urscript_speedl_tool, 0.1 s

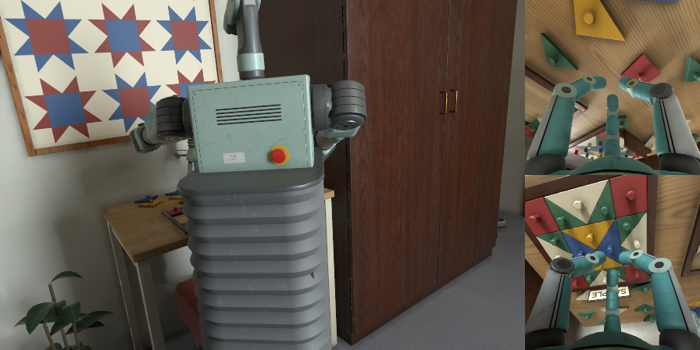R -6 363 1385, 0 100 0, -99 0 15, 22, tips 0 -19 146, 16 9 146, -16 9 146. L -309 392 1487, 0 100 -1, -37 1 93, 21, tips 0 19 147, 16 -9 146, -16 -9 146. Base. Camera 462, -2 26 97, 100 9 0

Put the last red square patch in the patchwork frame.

speedl(in_tool([0.000, 0.000, 0.000, 0.00, 0.00, 0.00]), a=5) # right
rq_move(216) # right
set_thumb([0.000, 0.000, 0.000]) # right
set_index([0.000, 0.000, 0.000]) # right
set_middle([0.000, 0.000, 0.000]) # right
speedl(in_tool([-0.069, 0.086, 0.014, 0.00, 0.00, 0.00]), a=5) # left
rq_move(216) # left
set_thumb([0.000, 0.000, 0.000]) # left
set_index([0.000, 0.000, 0.000]) # left
set_middle([0.000, 0.000, 0.000]) # left
set_base([0.000, 0.000, 0.00])
